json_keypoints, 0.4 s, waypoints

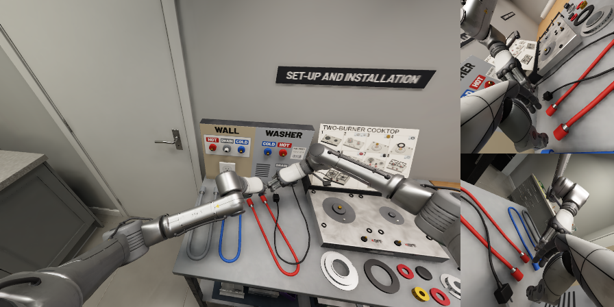R 682 -135 983, 27 26 -93, -44 89 12, 47, tips 13 19 134, 25 82 136, 7 82 135, -11 44 71. L 632 -22 970, 37 5 -93, -42 90 -12, 49, tips 13 -18 134, 26 -83 136, 7 -84 136, -11 -44 71. Base. Camera 142 10 1592, 77 11 -62, 14 -99 0
{"right": {"points": [650.4, -165.9, 1094.1, 697.2, -164.5, 978.7, 667.7, -104.9, 986.9], "thumb": [13.4, 19.2, 133.8], "index": [25.4, 82.4, 135.6], "middle": [6.6, 82.4, 135.5], "ring": [-10.8, 43.5, 71.3]}, "left": {"points": [587.1, -28.1, 1081.5, 617.3, 9.4, 966.3, 646.4, -52.7, 974.4], "thumb": [13.3, -18.2, 133.9], "index": [25.5, -83.1, 135.6], "middle": [6.6, -83.8, 135.8], "ring": [-10.8, -43.8, 71.5]}, "base": [0.0, 0.0, 0.000]}

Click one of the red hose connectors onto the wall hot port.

{"right": {"points": [659.6, -162.8, 1052.7, 706.9, -162.1, 937.4, 677.2, -102.1, 945.3], "thumb": [13.6, 19.2, 133.8], "index": [25.4, 82.5, 135.6], "middle": [6.9, 83.0, 135.1], "ring": [-11.1, 43.5, 71.6]}, "left": {"points": [594.9, -26.7, 1052.6, 625.2, 10.4, 937.3, 654.4, -51.7, 945.7], "thumb": [13.2, -17.9, 134.3], "index": [25.6, -83.1, 135.6], "middle": [6.6, -83.9, 135.9], "ring": [-10.8, -44.0, 71.6]}}
